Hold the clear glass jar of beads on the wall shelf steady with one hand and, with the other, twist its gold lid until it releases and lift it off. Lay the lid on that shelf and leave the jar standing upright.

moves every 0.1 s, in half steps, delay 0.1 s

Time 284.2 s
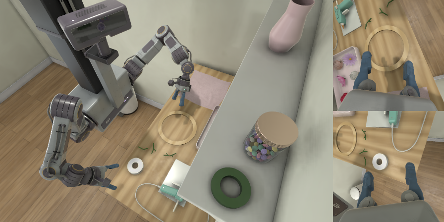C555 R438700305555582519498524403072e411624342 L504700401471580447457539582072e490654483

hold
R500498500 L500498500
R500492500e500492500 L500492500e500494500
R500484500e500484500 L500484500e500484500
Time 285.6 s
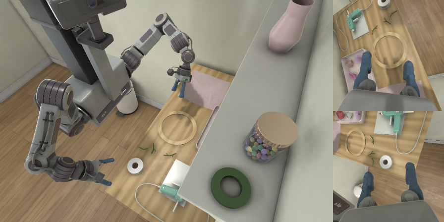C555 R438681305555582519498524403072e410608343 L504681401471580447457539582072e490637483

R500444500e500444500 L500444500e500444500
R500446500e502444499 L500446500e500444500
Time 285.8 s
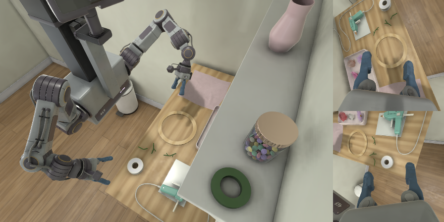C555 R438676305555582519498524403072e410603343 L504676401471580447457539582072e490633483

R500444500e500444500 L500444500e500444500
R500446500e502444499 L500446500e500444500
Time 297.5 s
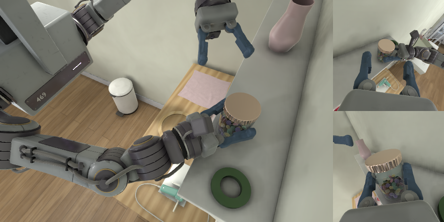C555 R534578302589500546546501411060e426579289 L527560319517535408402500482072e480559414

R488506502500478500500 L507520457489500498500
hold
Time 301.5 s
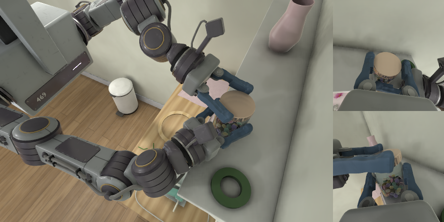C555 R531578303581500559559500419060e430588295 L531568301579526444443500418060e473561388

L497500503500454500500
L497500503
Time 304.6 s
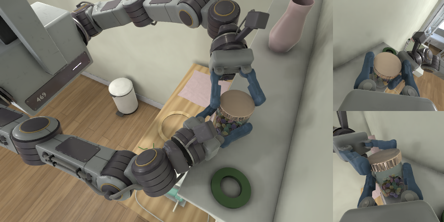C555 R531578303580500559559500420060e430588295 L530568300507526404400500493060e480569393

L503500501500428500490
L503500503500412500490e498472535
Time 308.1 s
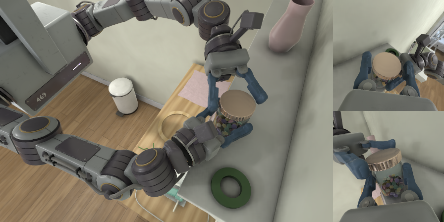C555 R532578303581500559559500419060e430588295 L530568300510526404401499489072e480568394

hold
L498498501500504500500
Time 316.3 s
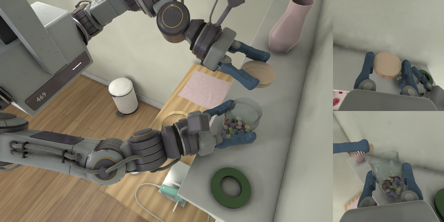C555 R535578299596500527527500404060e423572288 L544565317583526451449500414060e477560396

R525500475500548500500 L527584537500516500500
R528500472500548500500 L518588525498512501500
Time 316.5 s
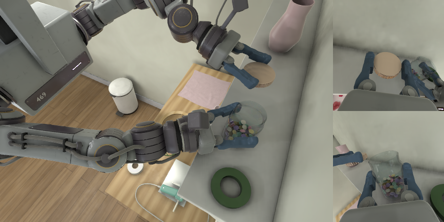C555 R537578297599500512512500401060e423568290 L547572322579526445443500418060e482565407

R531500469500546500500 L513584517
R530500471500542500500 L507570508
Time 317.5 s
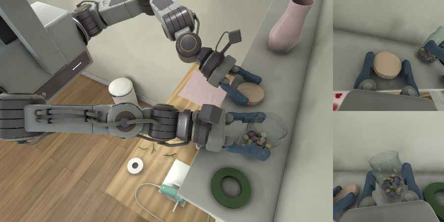C555 R543578291598500483483500402060e428571300 L549588324577526442440500420060e486573413

R500500500500500500512 L500502500500500500512
R500502500
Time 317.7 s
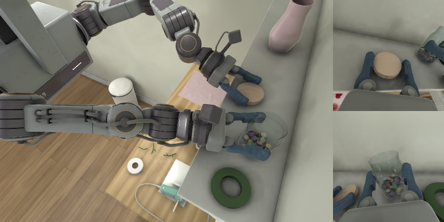C555 R543578291598500483483500402060e428571300 L549588324578526442440500420060e486573413

hold
hold
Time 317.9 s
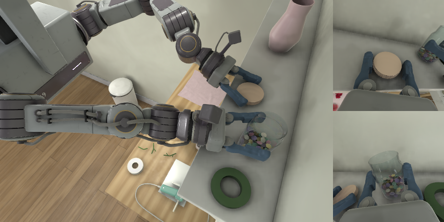C555 R543578291598500483483500402066e428571300 L549588324578526442440500420072e486573413

L500500500
hold
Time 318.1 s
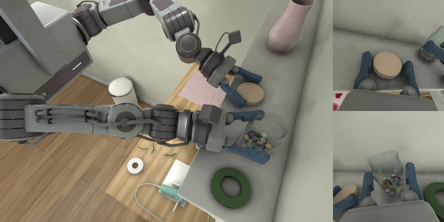C555 R543578291598500483483500402072e428571300 L549588324578526442440500420072e486573413

hold
R490500502 L499498503
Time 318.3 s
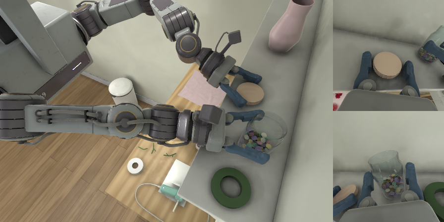C555 R543578291598500483483500402072e428571300 L549588324578526442440500420072e486573413

R474498506 L495494504
R445498508501500502500 L485484512503500503500
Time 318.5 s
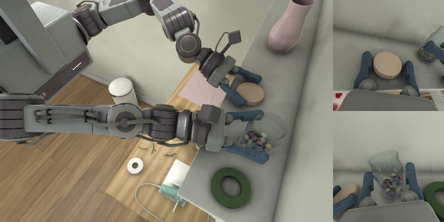C555 R543578291598500483483500402072e428571299 L549588324578526442440500420072e486573413

R411498515501500504500e433416449 L471472520505500507500
R387494518502500510500e413404448 L455460532509500513500
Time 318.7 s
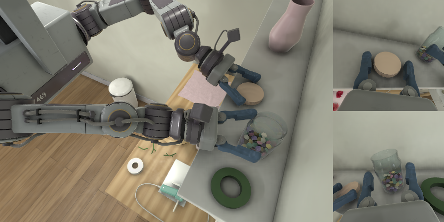C555 R538578292598500483483500402072e425567297 L547587325577526442440500420072e486572414

R374492523503500518500e403404454 L439448543517500521500
R384488521505498530500e409416469 L432446552522500528500
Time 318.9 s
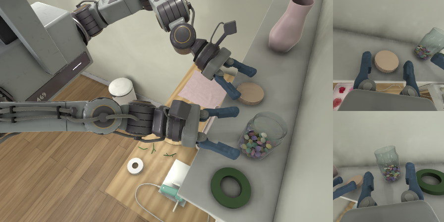C555 R527578294598504482482500402072e415556290 L543583328576532443440500420072e485568416

R402488518507498540500 L428446553526500533500
R424488514509500546500 L434452551524498534500
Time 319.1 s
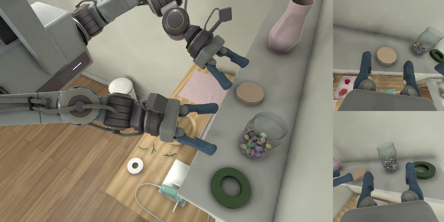C555 R518577295598513483483500401072e408550288 L537579333573542445440500420072e483563418

R439488508509500550500 L438456545523498532500
R455490506508502544500 L450466536519498527500
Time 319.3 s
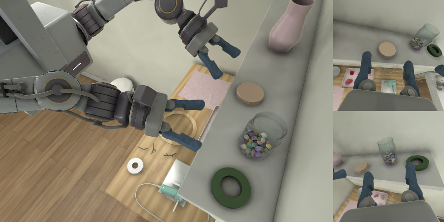C555 R514576296596523484483500401072e406548288 L533576336570549448440500420072e481561418

R467490504505500536500 L461476528517500521500e471456492
R482494503505500524500 L475486518512500515500
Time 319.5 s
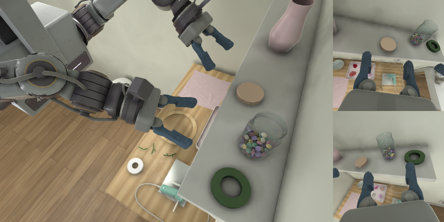C555 R510575297592536484483500401072e402544290 L528572339565558451440500420072e478556417

R490496502503500514500
hold
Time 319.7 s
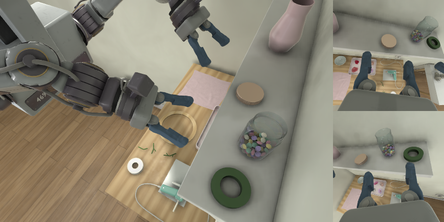C555 R509575297590540485483500401072e402543290 L527572340564561452440500420072e477554417

hold
hold
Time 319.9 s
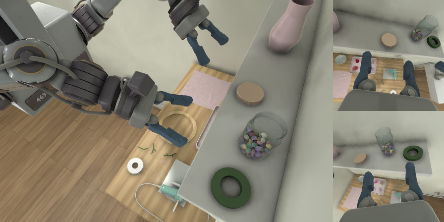C555 R508575297589542485483500401072e402543291 L527572340563562453440500420072e476553416

hold
hold
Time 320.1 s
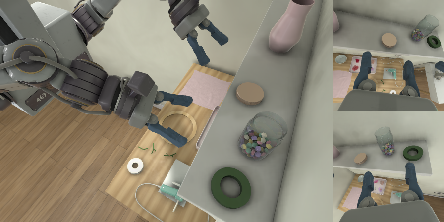C555 R508575297589542485483500401072e402543291 L527572340563562453440500420072e476553416

hold
hold
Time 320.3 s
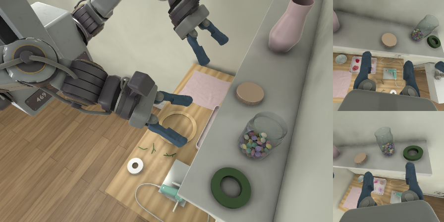C555 R508575297589542485483500401072e402543291 L527572340563562453440500420072e476553416

hold
hold
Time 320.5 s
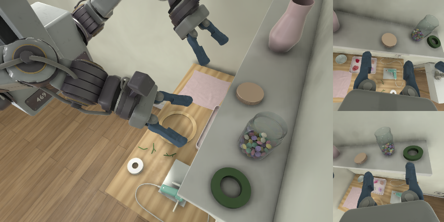C555 R508575297589542485483500401072e402543291 L527572340563562453440500420072e476553416

hold
hold
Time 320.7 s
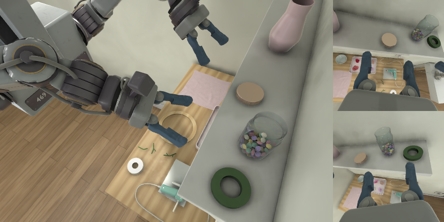C555 R508575297589542485483500401072e402543291 L527572340563562453440500420072e476553416

done
